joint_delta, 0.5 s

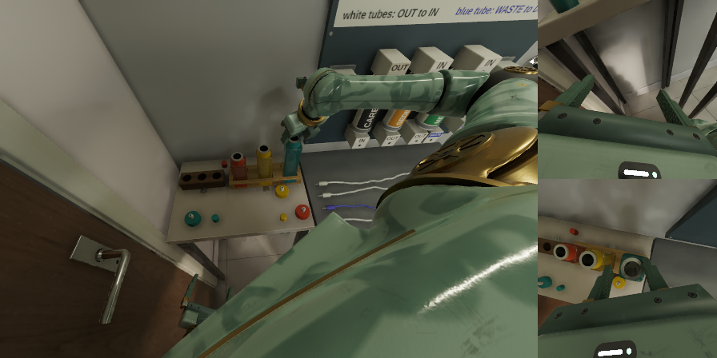R joints 27 82 -35 128 80 -83 -100, 411 -390 1020, 43 -7 -90, -16 -99 0, 51. L joints -20 8 -26 83 127 -17 22, 285 34 726, 68 -62 -39, -73 -52 -46, 110. Torso joints 401. Base. Head -39 54. Camera 102 -46 1428, 46 -37 -81, -63 -78 0

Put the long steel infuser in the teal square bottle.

R520514511515552471508523 L499500500501500499500500 B500500500
